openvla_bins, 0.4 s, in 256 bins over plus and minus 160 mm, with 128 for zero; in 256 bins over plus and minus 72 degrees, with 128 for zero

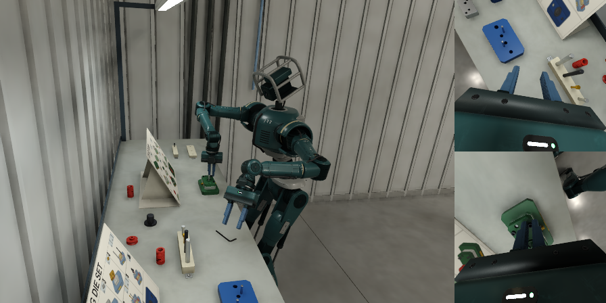R -85 120 1812, -5 94 34, 100 6 -2, 9. L 17 248 1165, -34 90 -26, -88 -20 44, 44. Base. Camera 817, 6 -94 -35

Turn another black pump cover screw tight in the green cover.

128 128 128 123 203 155 0 128 128 128 128 128 128 102 128 128 128
